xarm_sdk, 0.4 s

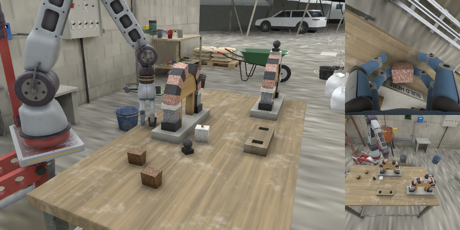R 659 -130 27, -1 0 -100, 49 87 0, 65, tips 18 -41 146, 18 41 146, -18 28 145, -18 -28 146. Base. Camera 174 -1028 423, 52 78 -35, 83 -56 0
arm.set_servo_cartesian([658.9, -129.8, 26.9, -179.9, -0.4, 150.8])
arm.set_gripper_position(441)
arm.move_thumb(18.2, -40.8, 146.3)
arm.move_index(18.4, 40.6, 146.3)
arm.move_middle(-18.4, 28.1, 145.3)
arm.move_ring(-18.4, -28.4, 145.5)
base.move(0.0, 0.0, 0.0)

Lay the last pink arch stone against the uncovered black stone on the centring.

arm.set_servo_cartesian([661.8, -128.1, 45.2, -179.9, -0.3, 150.8])
arm.set_gripper_position(444)
arm.move_thumb(18.2, -40.6, 146.7)
arm.move_index(18.4, 40.2, 146.4)
arm.move_middle(-18.4, 11.2, 140.4)
arm.move_ring(-18.4, -11.6, 140.7)
base.move(0.1, 0.1, 0.0)
